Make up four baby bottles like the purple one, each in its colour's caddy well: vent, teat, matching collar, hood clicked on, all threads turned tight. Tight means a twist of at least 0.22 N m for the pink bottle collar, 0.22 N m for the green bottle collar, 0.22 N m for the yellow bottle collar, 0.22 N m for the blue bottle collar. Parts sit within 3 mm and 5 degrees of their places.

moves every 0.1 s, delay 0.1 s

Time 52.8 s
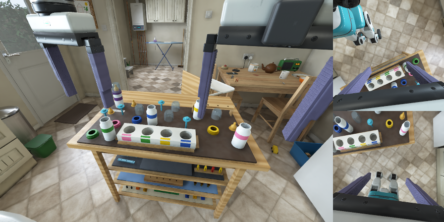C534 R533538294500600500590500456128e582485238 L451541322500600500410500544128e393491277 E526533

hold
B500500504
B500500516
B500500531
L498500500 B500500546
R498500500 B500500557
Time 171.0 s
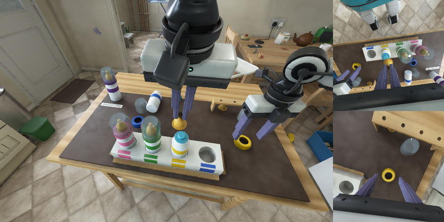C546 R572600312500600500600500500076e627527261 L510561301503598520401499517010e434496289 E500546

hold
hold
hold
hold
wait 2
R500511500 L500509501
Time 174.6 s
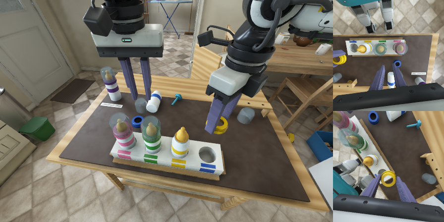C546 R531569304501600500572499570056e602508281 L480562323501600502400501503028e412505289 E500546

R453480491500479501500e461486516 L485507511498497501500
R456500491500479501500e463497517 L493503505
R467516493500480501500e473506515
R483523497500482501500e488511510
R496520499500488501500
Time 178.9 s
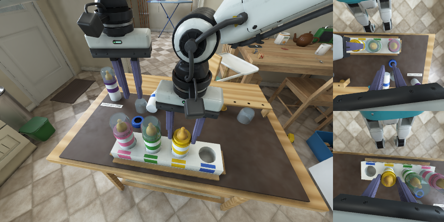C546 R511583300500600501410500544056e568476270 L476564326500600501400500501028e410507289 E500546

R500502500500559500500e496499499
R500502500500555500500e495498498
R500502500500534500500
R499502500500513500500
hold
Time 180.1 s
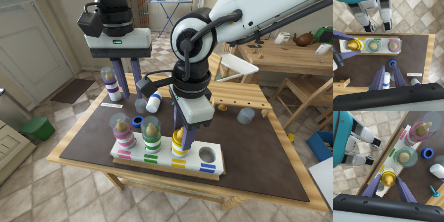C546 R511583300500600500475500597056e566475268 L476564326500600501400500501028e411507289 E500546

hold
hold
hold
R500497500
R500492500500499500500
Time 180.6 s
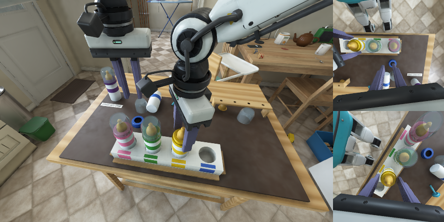C546 R511583300500600500475500597066e566475268 L476564326500600501400500501028e410507289 E500546

R502485500501491504500
R504479499502480508500e542508500
R508477499505470511500e559516500
R510478499507462514503e564522496 L501500500
R512480498510459515500 L507500495500492500500
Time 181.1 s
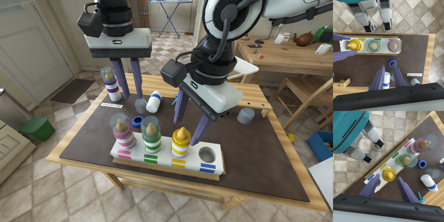C546 R514573300487599504444489582066e582478267 L476564326500600501400500501028e410507289 E500546

R515483498513459515500 L516499489500482500510
R517491497516459514500 L529498480500473500500
R517500497518460513503 L539498473499466500520
R513510498520461513500 L543498470499462500500e531481500
R508518499523462513500 L544499470500461500515e533479497
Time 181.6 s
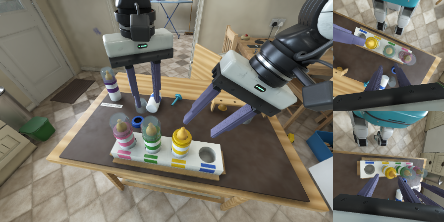C546 R522568299456589509412455514070e616498259 L489563316500600500410500457048e417503290 E500546

R503522499526464512500 L542500471500461500500e533481496
R501522499528465512500 L539502472499461499509e532484496
R500522500529468511500 L530504478500465499500
R499521500530471511503 L521507485500471499510
R498519500530474510500 L512506491499481499500
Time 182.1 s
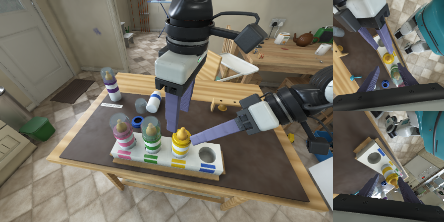C546 R523580298430571513439451437070e631523249 L509565302499600501458500409076e435493287 E500546

R498517501530477509500 L505503497500491499500
R499515501530479508504
R499512501529481508500 L500501500500500500500
R499509500526485507500
R500505500516492504500
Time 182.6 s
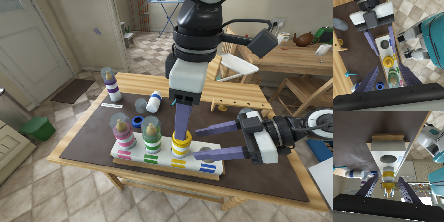C546 R522589298414548515480494402074e635537241 L511566300499600500470500405076e438492287 E500546

R499501500506496501500
R499500500502499500500
R500500500501500500503
hold
R500500500
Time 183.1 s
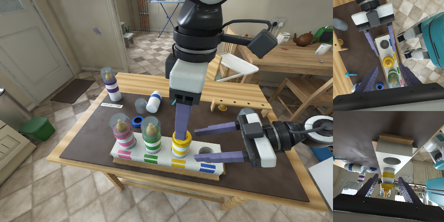C546 R522589298413546515483500401074e636538240 L511566300499600500470500405076e438492287 E500546

hold
hold
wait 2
R491505501 L500511500
R481511503 L501522500
R476514504 L500530501
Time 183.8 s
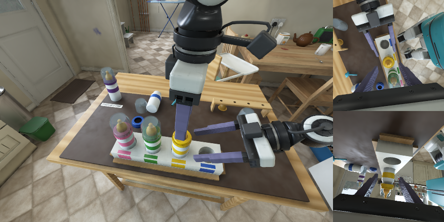C546 R519590299413546515483500401077e634539245 L511569300500600500470500405076e438494288 E500546

R476513504 L500531500499499499500
R481510503 L500525499e501508504
R488507502500500500471 L500518500500500500464
R495503501 L500510500
hold
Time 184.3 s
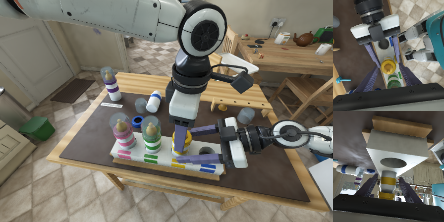C546 R510595300413547515483500401077e630539255 L511581300500600499470499404076e439497290 E500546

L500501500
hold
hold
hold
hold
L500500500500524500500
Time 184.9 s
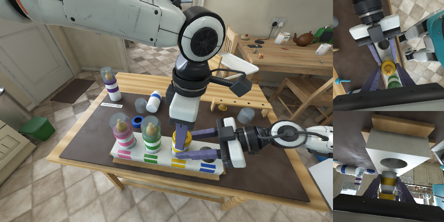C546 R510596301413547515483500401052e630539256 L511583300500600499470499405056e439498290 E500546

L500500500500547500500
L500501501500556499500e496513507
R499500500 L500501501500556499500
L500500500501556500500
L500500500501556500500
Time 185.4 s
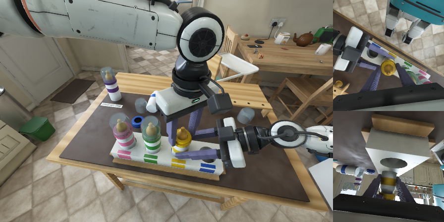C546 R509596301413547515483500401052e630539256 L511583300500600500404500472056e437506294 E500546

L500501500500557500500e498512505
L500501501500557500500
L500501501500556500500
L500501500500556500500e499512504
L500501500500556500500
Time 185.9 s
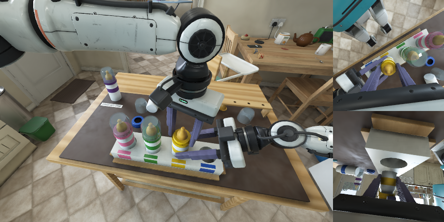C546 R509596301413547515483500401052e630539256 L511583300499600500422500562056e437512297 E500546

L500501500500557500500
L500501500500557500500e499509503
L500501501500556500500
L500501501500556500500
L500501501500556500500e500509502
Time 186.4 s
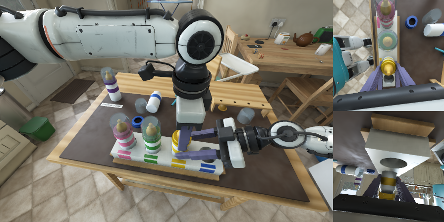C546 R509596301413546515483499401052e630539256 L511583300500600500516500599056e436517298 E500546

L500501500500557500500
L500501500500557500500
L500501500500556500500e501508502
L500501500500556500500
L501501500500558500500
